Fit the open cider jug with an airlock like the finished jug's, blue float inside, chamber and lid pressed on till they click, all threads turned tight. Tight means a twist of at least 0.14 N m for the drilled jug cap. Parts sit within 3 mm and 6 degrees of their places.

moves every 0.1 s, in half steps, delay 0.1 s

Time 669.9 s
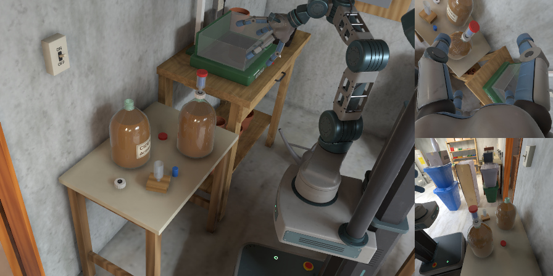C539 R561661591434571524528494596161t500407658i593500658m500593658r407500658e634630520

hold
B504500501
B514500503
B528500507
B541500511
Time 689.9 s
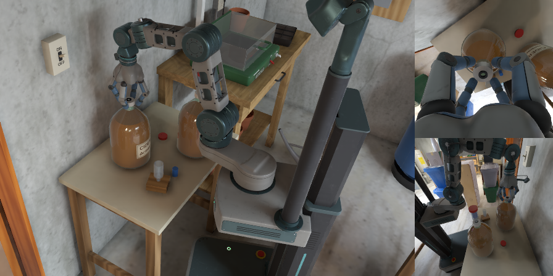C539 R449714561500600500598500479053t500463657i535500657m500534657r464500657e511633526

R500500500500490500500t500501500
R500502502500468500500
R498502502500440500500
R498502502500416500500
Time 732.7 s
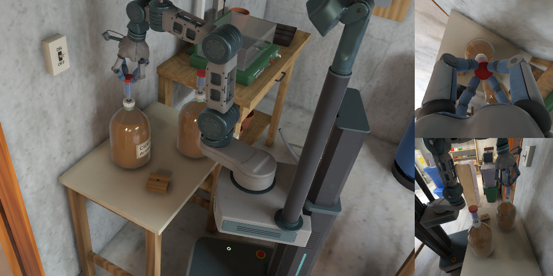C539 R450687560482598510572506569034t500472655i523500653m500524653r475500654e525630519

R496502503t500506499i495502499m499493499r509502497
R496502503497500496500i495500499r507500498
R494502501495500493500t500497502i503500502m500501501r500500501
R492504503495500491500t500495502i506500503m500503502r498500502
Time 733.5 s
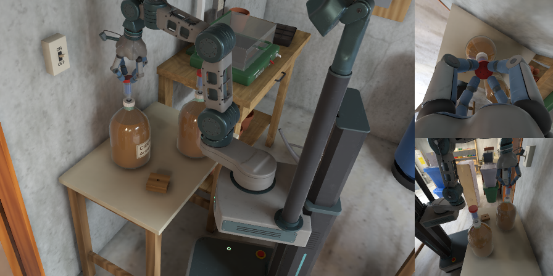C539 R449688561488599507573504568033t500473656i524500655m500524655r475500655e520631522

Rr501500499
Rt500502500i498500500m500498500r503500499
hold
hold
hold
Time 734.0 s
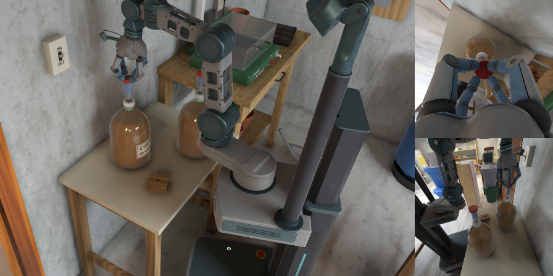C539 R449688560488599507573505568032t500474656i522500655m500524655r475500655e520630522

Rt500499500i501500500m500499500r501500500
Ri502500500m500501500r499500500
Rt500496500i504500500m500503500r497500500
Rt500494500i506500500m500506500r495500500
Rt500492501i511500501m500511501r490500501
Rt500493502i510500502m500511502
R500500500t500495501i509500502m500508502r493500502
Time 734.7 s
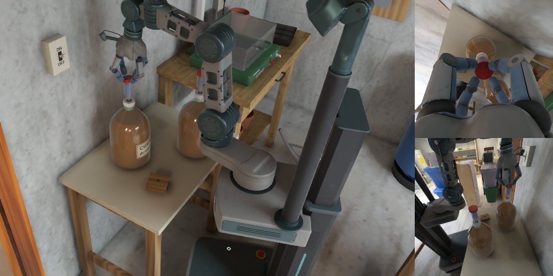C539 R449688561488599507573505569043t500468656i528500655m500529655r471500656e520631522

Rr496500501
R498502500497500496500
R498504502495500489500t500499500
R496506503494500487500
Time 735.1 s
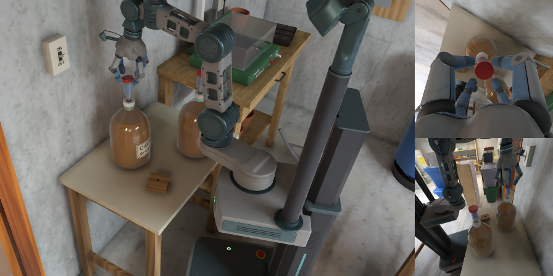C539 R449688560489599506573504568055t500463657i536500657m500537657r464500657e520631523

R494506499492500485500r499500500
R496508501494500487500
R496512501497500492500
hold
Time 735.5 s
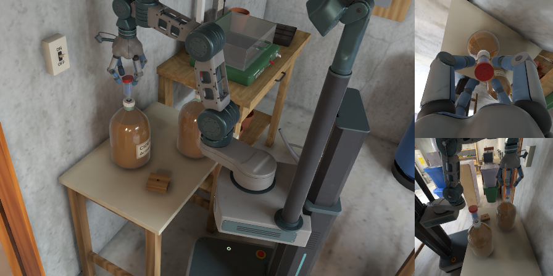C539 R448689561499600501573501568056t500463657i537500657m500537657r463500657e512633526

R500502500500500500500
hold
hold
Rt500504500i496500500m500496500r504500500
hold
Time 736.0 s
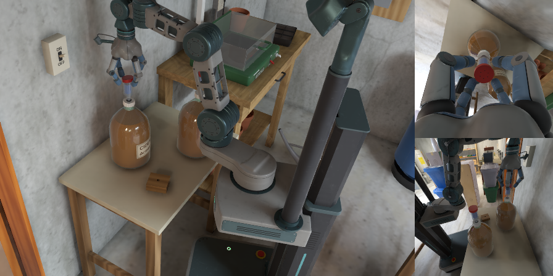C539 R448690561500600500573500568056t500463657i537500657m500537657r463500657e511633527

Rm500495500r504500500
Rt500504500i496500500m500495500r504500500
Rt500504500i496500500m500496500r504500500
Rm500495500r504500500
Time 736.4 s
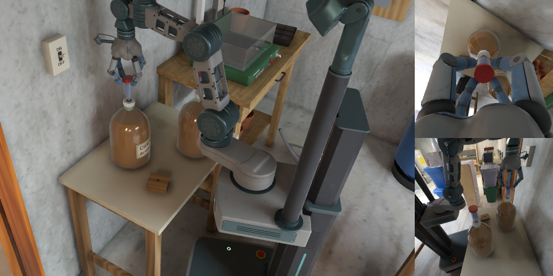C539 R448690561500600500573500568045t500468657i532500657m500532657r467500657e511633527

Rt500504500i496500500m500495500r504500500
Rt500504500i496500500m500499500r504500500
Rt500501500i501500500m500501500r499500500
Rt500503498i494500497m500492496r507500497
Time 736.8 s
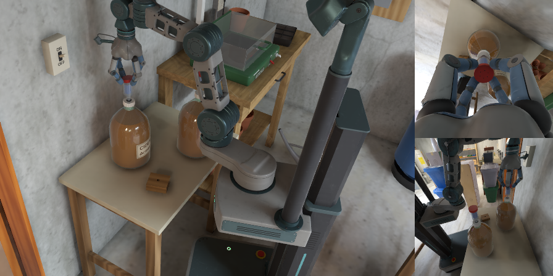C539 R448690561500600500573500568040t500471657i529500657m500530658r470500658e511633527

Rt500508496i486500494m500482493r516500493
Rt500513494i479500490m500476489r522500490
Ri480500492m500478491
Ri481500492m500479491r520500491
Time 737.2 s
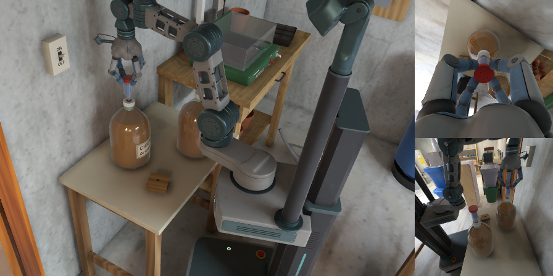C539 R448690561500600500573500568036t500472656i527500656m500527657r472500657e511633527

hold
hold
R500506498t500514494i478500490m500476488r524500489
R502514498t500518491i472500485m500470483r530500484
R502518498i471500485m500469483r531500484
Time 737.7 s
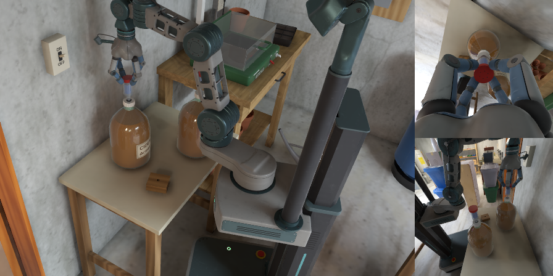C539 R448691561500600500573500568036t500472656i527500656m500527657r472500657e511633527

R502520498t500518492
R500520500m500468482
R500522500
R500522500
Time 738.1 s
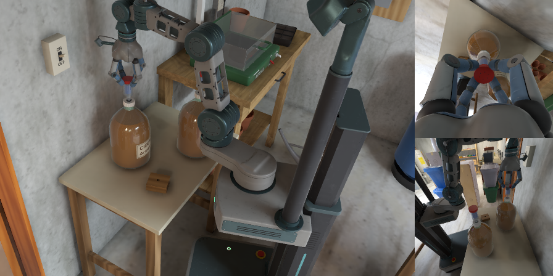C539 R448692561499600501573500568035t500473655i527500656m500527657r472500656e512633526

Rt500518492i471500484m500469483
hold
hold
R500512500
R500504500
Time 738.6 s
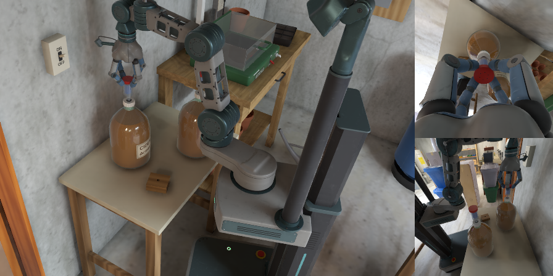C539 R448692561499600501573500568035t500473655i527500656m500527657r473500656e512633526

R500500500
R500496500
hold
R500496498
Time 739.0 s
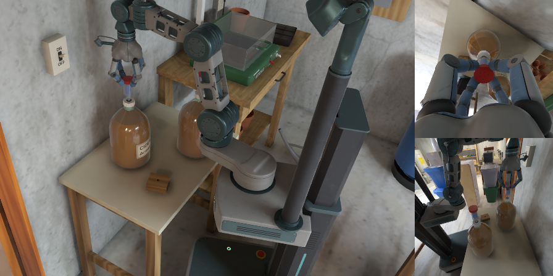C539 R448692561500600500573500568035t500473655i527500656m500527657r472500657e512633526

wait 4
Rt500509497i485500494m500483493r516500493
Rt500499500i501500500m500499500r500500499
Rt500498500i502500500m500502500r498500500
Rt500496500i504500500m500504500r496500500
Rt500489500i511500500m500512499r488500500
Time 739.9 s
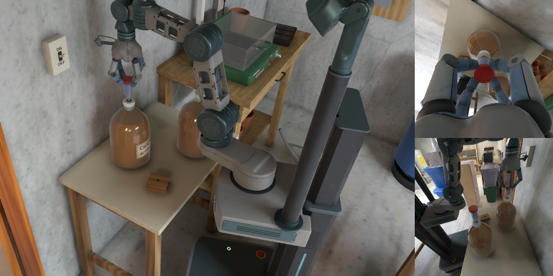C539 R448692561500600500573500568039t500471656i529500657m500529658r471500657e512633526

Rt500488501i513500500m500513499r488500500
Rt500491501i510500501m500510500r491500500
Rt500496501m500504500
R502490500
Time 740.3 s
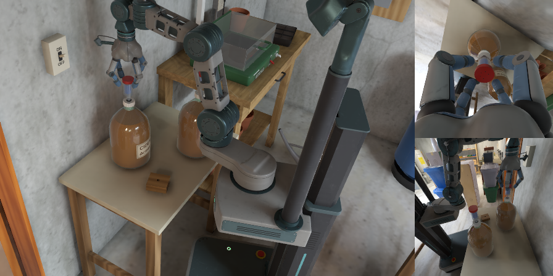C539 R448691560500600500573500568060t500461656i539500657m500540657r461500657e512633526

R502472500
R504454499502500502500
R511438493503500504500
R530428484507500511500
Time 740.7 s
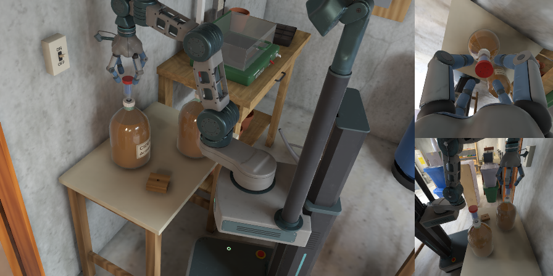C539 R449687561500600500573500568064t500459657i542500657m500542657r459500657e512633526

R552426472509500521500
R571438462513500526500
R584458456513500526500
R582484454509500521500
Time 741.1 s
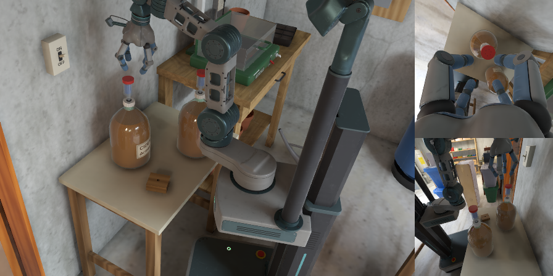C539 R458671555485599508573505569064t500459657i542500657m500542657r459500657e528630517

R577506461506500515500
R562520471503502506500
R539528477502502502500
R522524487
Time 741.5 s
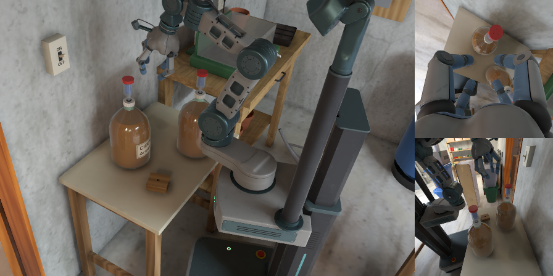C539 R474671547473595514572510569064t500459657i542500657m500542657r459500657e551634506

R510512497
hold
hold
hold
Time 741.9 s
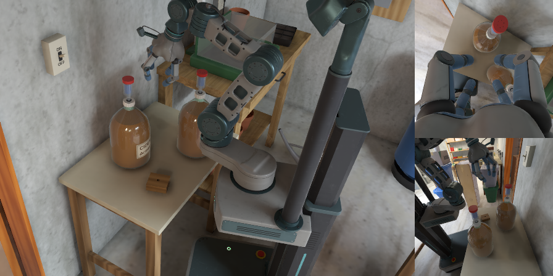C539 R477674545473595514572510568064t500459657i542500657m500542657r459500657e555636504

hold
hold
hold
hold
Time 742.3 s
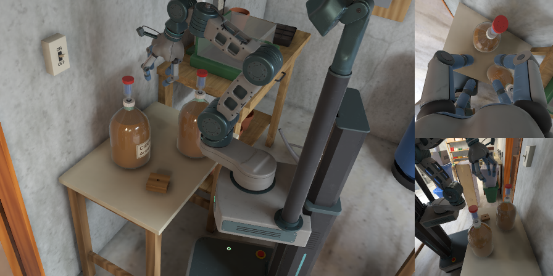C539 R477674545473595514572510568064t500459657i542500657m500542657r459500657e555636504

hold
hold
hold
hold
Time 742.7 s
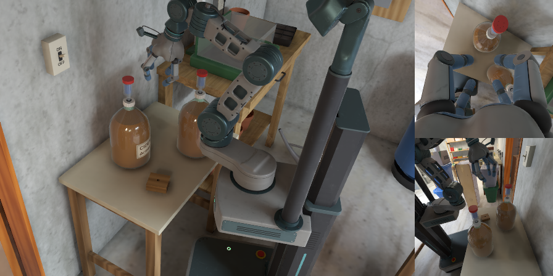C539 R477674545473595514572510568064t500459657i542500657m500542657r459500657e555636504

done
